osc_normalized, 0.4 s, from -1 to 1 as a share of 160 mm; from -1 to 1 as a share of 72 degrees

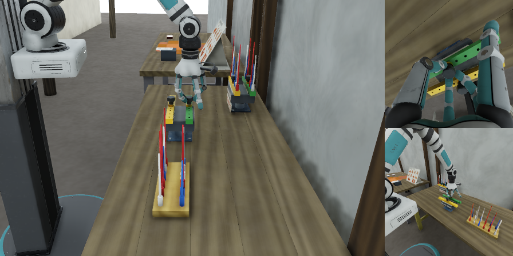R 555 -133 154, 0 0 -100, -100 9 0, 24, tips 0 -20 146, 97 -32 142, 11 16 146, -12 17 147, -93 -30 143. Base. Camera 361 -1269 561, 16 89 -42, 98 -17 2

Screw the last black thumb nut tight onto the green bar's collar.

[0.000, 0.000, -0.001, 0.000, 0.003, 0.012, 0.87, 0.000, -0.025, 0.007, -0.019, 0.007, 0.020, 0.019, 0.019, 0.008, -0.013, 0.028, 0.015, 0.000, 0.000, 0.000, 0.000, 0.000, 0.000]
